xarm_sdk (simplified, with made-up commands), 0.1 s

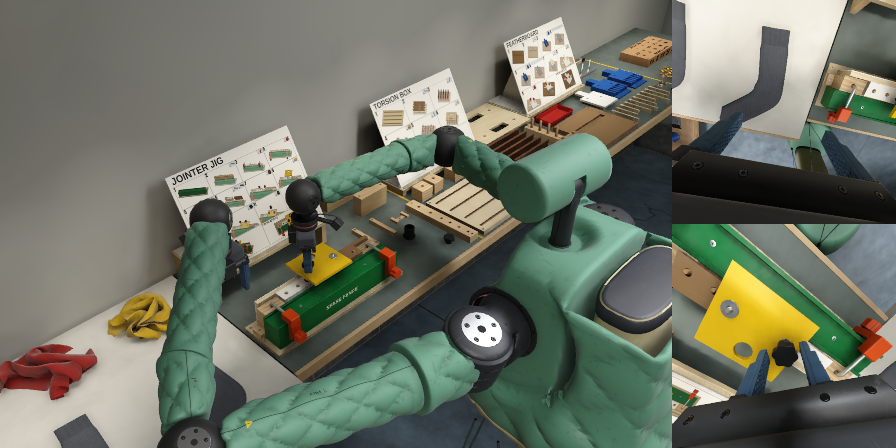R 672 139 151, 0 0 -100, -76 65 0, 42. L 599 450 273, 0 0 -100, 0 -100 0, 110. Base. Camera -410 1044 1264, 60 -56 -58, -70 -72 -3
right.set_servo_cartesian([671.6, 139.5, 150.8, 180.0, -0.3, -130.6])
right.set_gripper_position(326)
left.set_servo_cartesian([598.9, 450.0, 272.7, -180.0, 0.1, 0.1])
left.set_gripper_position(850)
base.move(0.0, 0.0, 0.0)

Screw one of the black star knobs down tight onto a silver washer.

right.set_servo_cartesian([671.9, 139.5, 151.2, 180.0, -0.4, -121.6])
right.set_gripper_position(109)
left.set_servo_cartesian([598.9, 450.0, 272.7, -180.0, 0.0, 0.1])
